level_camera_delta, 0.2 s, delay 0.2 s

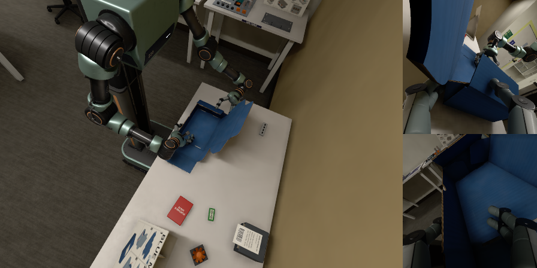R 41 914 533, 38 53 76, 67 41 -62, 63, tips 0 -40 146, 12 41 146, -12 39 145. L 246 878 660, -61 28 -75, -71 -62 34, 77, tips 0 46 149, 12 -46 150, -12 -50 150. Base. Camera 1753, 12 86 49, 99 -14 0

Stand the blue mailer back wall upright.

R500512499501500503514t500504500i500500500m500536497 L497498499499500499483t500495497i500503497m500509497 B500500500
